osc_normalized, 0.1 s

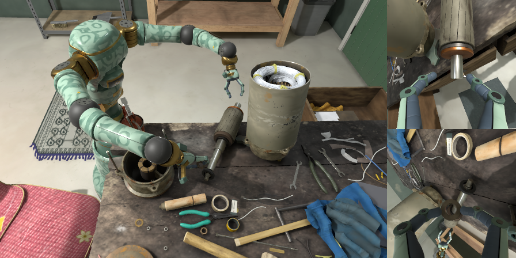R 607 -254 1034, 50 48 -72, -70 -27 -66, 22, tips 0 -17 85, 0 15 85. L 581 129 988, 50 -50 -71, -82 0 -57, 40, tips 0 26 96, 0 -25 97. Camera 736 -623 1668, -25 59 -77, 90 44 4

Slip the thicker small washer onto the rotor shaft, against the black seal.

[0.030, 0.006, -0.090, 0.086, 0.023, -0.051, 0.82, 0.000, 0.000, 0.000, 0.000, 0.000, 0.000, 0.000, 0.000, 0.000, 0.000, 0.000, 0.000, 0.03, 0.000, 0.000, 0.000, 0.000, 0.000, 0.000]
